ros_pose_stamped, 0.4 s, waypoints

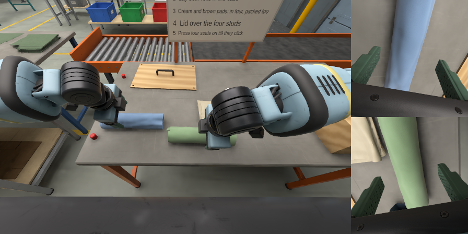R 407 -108 110, 34 -1 -94, -94 2 -34, 83. L 490 202 110, 35 0 -94, 94 -1 35, 86. Base. Head 0 53. Camera 196 0 480, 60 0 -80, 0 -100 0
right_pose: {position: {x: 0.4072, y: -0.1084, z: 0.1098}, orientation: {x: -0.690, y: 0.703, z: -0.123, w: 0.117}}
right_gripper: {position: 0.0833}
left_pose: {position: {x: 0.4901, y: 0.2021, z: 0.1098}, orientation: {x: 0.701, y: 0.690, z: 0.125, w: 0.127}}
left_gripper: {position: 0.0858}
base: {forward: 0.0000, left: 0.0000, turn_left: 0.000}
head: {pan: 0.001, tilt: 0.925}

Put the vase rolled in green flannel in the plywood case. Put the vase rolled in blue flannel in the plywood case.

right_pose: {position: {x: 0.4248, y: -0.1057, z: 0.0846}, orientation: {x: -0.687, y: 0.706, z: -0.124, w: 0.116}}
right_gripper: {position: 0.0863}
left_pose: {position: {x: 0.4985, y: 0.2054, z: 0.0820}, orientation: {x: 0.698, y: 0.694, z: 0.126, w: 0.126}}
base: {forward: 0.0000, left: 0.0002, turn_left: 0.000}
